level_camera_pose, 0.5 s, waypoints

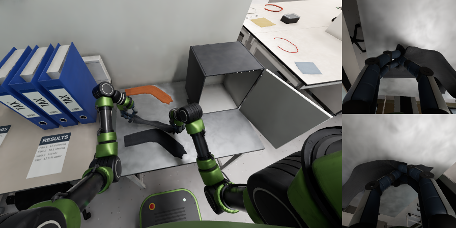R 30 685 376, 0 100 1, 72 0 -70, 0, tips 0 -4 144, 12 6 146, -12 6 146. L -241 684 462, 0 100 1, 98 0 19, 0, tips 0 5 144, 12 -5 146, -12 -7 146. Base. Head -10 55. Camera 1595, 0 82 57, 100 0 0
R507671344500600501572500430000t500500500i500500500m500500500 L440671365500600501598500519000t500500500i500500500m500500500 B500500500 E500500

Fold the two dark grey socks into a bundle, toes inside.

R512674329500600500577500436000t500530478i500476487m500476487 L442674345500600500596500527000t500469478i500525485m500526485
